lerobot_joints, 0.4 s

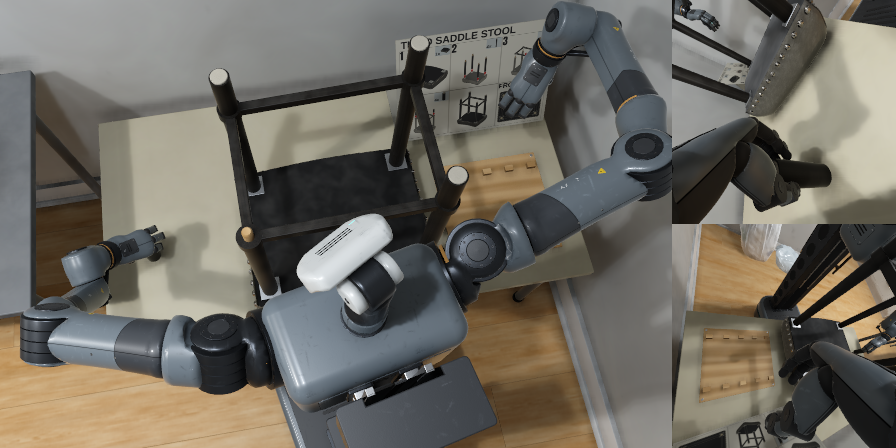R joints 102 110 -125 80 -56 83 32, 416 -549 372, 27 -25 -93, -52 78 -36, 53, tips 17 12 123, 27 81 124, 6 81 124, -16 82 121. L joints 55 75 -116 80 22 33 3, 508 377 83, 41 1 -91, -3 100 0, 33, tips 17 -21 124, 25 -68 125, 6 -72 125, -14 -65 121. Torso joints 537. Base. Camera -111 105 1550, 32 -12 -94, -37 -93 0
{"right_j1.pos": 102.5, "right_j2.pos": 109.7, "right_j3.pos": -124.8, "right_j4.pos": 80.4, "right_j5.pos": -55.8, "right_j6.pos": 83.1, "right_j7.pos": 32.4, "right_grip.pos": 55, "right_thumb_x.pos": 16.7, "right_thumb_y.pos": 12.2, "right_thumb_z.pos": 123.2, "right_index_x.pos": 26.7, "right_index_y.pos": 80.9, "right_index_z.pos": 124.2, "right_middle_x.pos": 5.6, "right_middle_y.pos": 81.4, "right_middle_z.pos": 124.1, "right_ring_x.pos": -15.7, "right_ring_y.pos": 81.6, "right_ring_z.pos": 120.8, "left_j1.pos": 55.0, "left_j2.pos": 74.8, "left_j3.pos": -116.4, "left_j4.pos": 79.8, "left_j5.pos": 21.9, "left_j6.pos": 32.8, "left_j7.pos": 2.7, "left_grip.pos": 34, "left_thumb_x.pos": 17.0, "left_thumb_y.pos": -20.8, "left_thumb_z.pos": 123.6, "left_index_x.pos": 25.5, "left_index_y.pos": -68.3, "left_index_z.pos": 124.7, "left_middle_x.pos": 5.6, "left_middle_y.pos": -72.1, "left_middle_z.pos": 124.6, "left_ring_x.pos": -14.2, "left_ring_y.pos": -64.7, "left_ring_z.pos": 121.0, "t1.pos": 536.5, "forward.pos": 0.0, "left.pos": 0.0, "turn_left.pos": 0.0}

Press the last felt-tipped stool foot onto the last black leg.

{"right_j1.pos": 102.5, "right_j2.pos": 109.7, "right_j3.pos": -124.8, "right_j4.pos": 80.4, "right_j5.pos": -55.8, "right_j6.pos": 83.1, "right_j7.pos": 32.4, "right_grip.pos": 55, "right_thumb_x.pos": 16.8, "right_thumb_y.pos": 11.8, "right_thumb_z.pos": 122.9, "right_index_x.pos": 26.4, "right_index_y.pos": 81.2, "right_index_z.pos": 124.3, "right_middle_x.pos": 5.6, "right_middle_y.pos": 80.8, "right_middle_z.pos": 124.1, "right_ring_x.pos": -15.7, "right_ring_y.pos": 81.6, "right_ring_z.pos": 120.7, "left_j1.pos": 55.9, "left_j2.pos": 75.8, "left_j3.pos": -116.7, "left_j4.pos": 80.9, "left_j5.pos": 21.2, "left_j6.pos": 32.7, "left_j7.pos": 3.4, "left_grip.pos": 16, "left_thumb_x.pos": 18.0, "left_thumb_y.pos": -38.8, "left_thumb_z.pos": 119.6, "left_index_x.pos": 24.5, "left_index_y.pos": -60.1, "left_index_z.pos": 123.2, "left_middle_x.pos": 5.6, "left_middle_y.pos": -66.1, "left_middle_z.pos": 123.6, "left_ring_x.pos": -14.2, "left_ring_y.pos": -63.9, "left_ring_z.pos": 121.1, "t1.pos": 536.6, "forward.pos": 0.0, "left.pos": 0.0, "turn_left.pos": 0.0}
